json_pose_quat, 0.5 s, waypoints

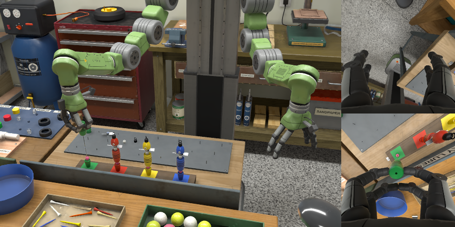R 633 -371 201, 0 0 -100, 48 88 0, 22, tips 18 -22 131, 18 16 131, -18 7 127, -18 -7 127. L 538 365 162, 0 1 -100, 53 -85 -1, 126, tips 18 74 147, 18 -74 147, -18 -74 147, -18 74 147. Base. Camera 1589 222 871, -84 -22 -50, -24 97 -2
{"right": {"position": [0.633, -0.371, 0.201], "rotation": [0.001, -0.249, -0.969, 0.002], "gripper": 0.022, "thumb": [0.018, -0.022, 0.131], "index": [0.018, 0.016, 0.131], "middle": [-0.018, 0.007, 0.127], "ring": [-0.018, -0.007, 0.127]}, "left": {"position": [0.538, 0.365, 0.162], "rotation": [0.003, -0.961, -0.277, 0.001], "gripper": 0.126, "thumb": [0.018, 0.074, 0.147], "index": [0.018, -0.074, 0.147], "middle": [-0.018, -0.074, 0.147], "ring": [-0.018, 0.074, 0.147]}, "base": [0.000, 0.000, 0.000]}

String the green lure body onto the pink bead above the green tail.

{"right": {"position": [0.633, -0.372, 0.122], "gripper": 0.008, "thumb": [0.018, -0.015, 0.127], "index": [0.018, 0.005, 0.125], "middle": [-0.018, 0.005, 0.126], "ring": [-0.018, -0.005, 0.126]}}
